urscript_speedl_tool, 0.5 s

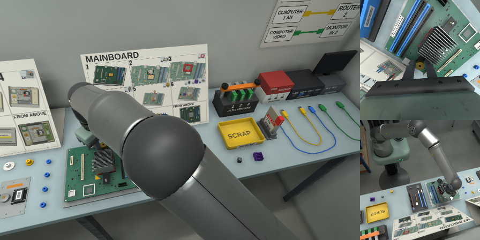R -213 618 379, 0 100 0, -56 0 -83, 28. Base. Camera 668, 5 78 63, 100 -6 0

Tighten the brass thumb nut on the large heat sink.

speedl(in_tool([-0.001, 0.001, -0.006, 0.00, -0.01, -1.06]), a=5)
rq_move(191)
set_base([0.000, 0.000, 0.000])
